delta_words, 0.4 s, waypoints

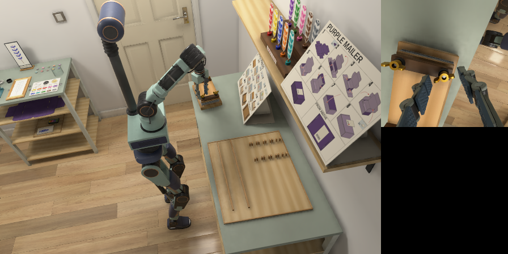R -78 1283 1461, 0 100 0, -73 0 -68, 53. Base. Camera 1399, -9 73 67, 99 12 0

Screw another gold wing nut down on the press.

R right 2 up 2 away 1 tipaway 0 close 26 B500500500
